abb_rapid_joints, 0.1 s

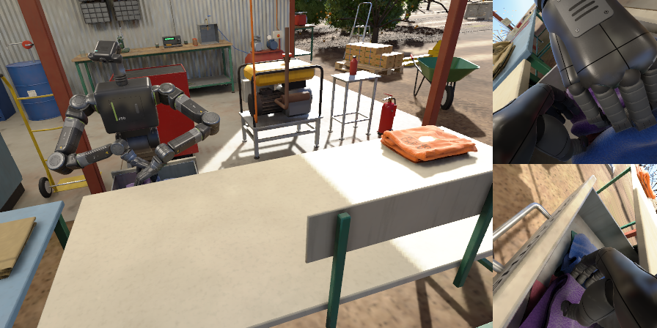R joints 50 26 -73 120 42 -69 -10, 341 36 725, 22 -6 -97, 3 100 -6, 36, tips 15 21 124, 21 72 125, 4 72 125, -13 72 121, -28 75 109. L joints 69 38 -84 100 91 -46 -42, 433 34 725, 5 -9 -99, 2 100 -9, 36, tips 15 -23 124, 21 -74 125, 4 -74 125, -12 -72 122, -28 -74 110. Torso joints 211. Base. Camera 1767 213 1516, -85 22 -48, 28 96 -6
T_ROB_R: MoveAbsJ [49.7,25.9,-73.1,119.9,42.3,-68.6,-9.9], vmax, fine, tool0;
T_ROB_R: g_MoveTo 35.9;
T_ROB_R: Set_thumb [15.1,21.3,124.2];
T_ROB_R: Set_index [20.9,72.2,125.1];
T_ROB_R: Set_middle [3.7,72.3,124.9];
T_ROB_R: Set_ring [-12.6,72.4,121.4];
T_ROB_R: Set_little [-27.5,74.7,109.1];
T_ROB_L: MoveAbsJ [69.1,38.3,-84.3,99.7,90.7,-45.7,-41.7], vmax, fine, tool0;
T_ROB_L: g_MoveTo 36.0;
T_ROB_L: Set_thumb [14.9,-22.7,124.3];
T_ROB_L: Set_index [20.8,-73.8,125.4];
T_ROB_L: Set_middle [3.7,-73.7,125.1];
T_ROB_L: Set_ring [-12.3,-71.7,121.5];
T_ROB_L: Set_little [-27.6,-73.5,109.5];
Set_torso [211.3];
Set_base [0.0,0.0,0.0];

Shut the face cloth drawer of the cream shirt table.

T_ROB_R: MoveAbsJ [49.0,26.9,-72.5,120.6,42.3,-66.7,-10.3], vmax, fine, tool0;
T_ROB_R: g_MoveTo 35.4;
T_ROB_R: Set_thumb [14.9,21.8,124.2];
T_ROB_R: Set_index [20.9,72.3,124.9];
T_ROB_R: Set_middle [3.7,72.6,124.8];
T_ROB_R: Set_ring [-12.6,72.5,121.4];
T_ROB_R: Set_little [-28.1,74.3,109.3];
T_ROB_L: MoveAbsJ [70.1,37.8,-84.9,100.2,89.2,-46.7,-39.4], vmax, fine, tool0;
T_ROB_L: g_MoveTo 33.9;
T_ROB_L: Set_thumb [15.0,-22.2,124.2];
T_ROB_L: Set_index [20.8,-71.9,125.1];
T_ROB_L: Set_middle [3.7,-72.3,124.8];
T_ROB_L: Set_ring [-12.3,-72.7,121.5];
T_ROB_L: Set_little [-27.4,-75.0,109.6];
